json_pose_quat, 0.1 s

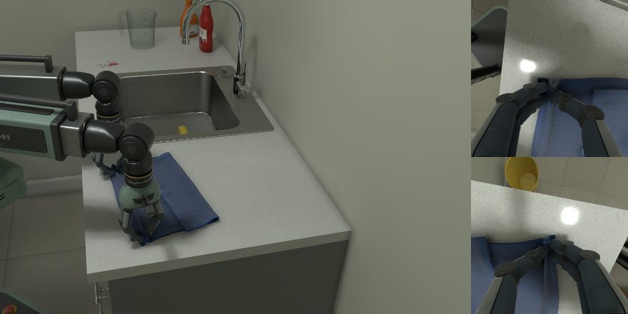R 202 -583 930, -1 0 -100, -85 53 1, 4, tips 0 -12 146, 12 9 148, -12 8 148. L 364 -360 929, -1 1 -100, 85 -53 -1, 4, tips 0 11 145, 12 -11 147, -12 -10 147. Camera -466 -1162 1717, 74 39 -55, 49 -87 5
{"right": {"position": [0.202, -0.583, 0.930], "rotation": [0.005, 0.483, -0.876, -0.006], "gripper": 0.004, "thumb": [0.000, -0.012, 0.146], "index": [0.012, 0.009, 0.148], "middle": [-0.012, 0.008, 0.148]}, "left": {"position": [0.364, -0.360, 0.929], "rotation": [0.007, -0.875, -0.485, 0.002], "gripper": 0.004, "thumb": [0.000, 0.011, 0.145], "index": [0.012, -0.011, 0.147], "middle": [-0.012, -0.010, 0.147]}}

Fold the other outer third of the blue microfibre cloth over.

{"right": {"position": [0.206, -0.585, 0.926], "rotation": [0.005, 0.483, -0.875, -0.006], "gripper": 0.000, "thumb": [0.000, -0.013, 0.145], "index": [0.012, 0.003, 0.147], "middle": [-0.012, 0.006, 0.147]}, "left": {"position": [0.367, -0.363, 0.926], "rotation": [0.011, -0.875, -0.485, 0.003], "gripper": 0.000, "thumb": [0.000, 0.006, 0.145], "index": [0.012, -0.006, 0.147], "middle": [-0.012, -0.005, 0.147]}}
